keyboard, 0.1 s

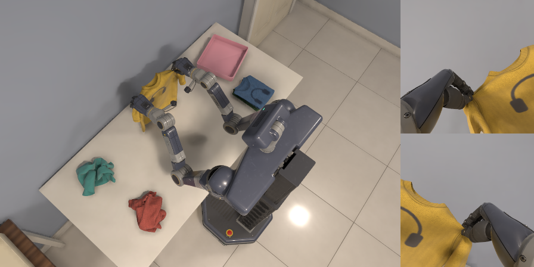R -105 1395 998, -47 79 40, -59 -61 52, 0, tips 15 39 125, 21 52 126, 5 50 127, -12 47 121, -28 49 110. L -282 1393 795, -46 79 41, 59 62 -52, 0, tips 15 -41 124, 22 -51 126, 5 -52 126, -12 -47 122, -27 -49 110. Base. Camera 1747, 2 91 41, 100 -2 0

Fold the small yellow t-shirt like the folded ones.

R> d8 f12 s7 l1 L> d8 f11 s7 k1 l1
